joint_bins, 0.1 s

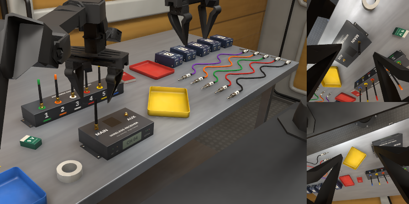R joints 59 19 53 1 114 60, 275 -111 1119, -5 -7 -100, 2 100 -7, 66. L joints 49 31 58 2 92 -12, 385 89 988, -3 0 -100, 87 49 -3, 66. Camera -161 445 1305, 63 -63 -46, -69 -72 5

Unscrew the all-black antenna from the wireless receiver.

128 128 128 128 128 128 255 128 129 133 127 122 115 255
